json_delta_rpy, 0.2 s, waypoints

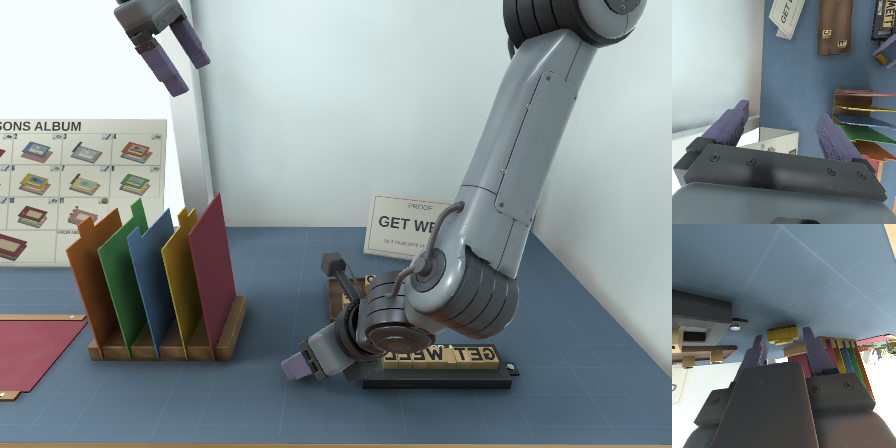R 62 -117 24, 60 34 -72, -49 87 1, 53. L 372 2 372, 13 -45 -89, -88 36 -31, 94. Base. Camera -403 -20 442, 87 -25 -41, -28 -96 0

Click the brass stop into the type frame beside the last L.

{"right": {"position": {"x": 4.5, "y": 2.4, "z": 5.0}, "rotation": {"roll": -6.3, "pitch": 11.3, "yaw": -0.8}}, "left": {"position": {"x": 0.2, "y": -0.2, "z": 0.1}}, "base": {"forward": -0.4, "left": 0.2, "turn_left": 0.0}}
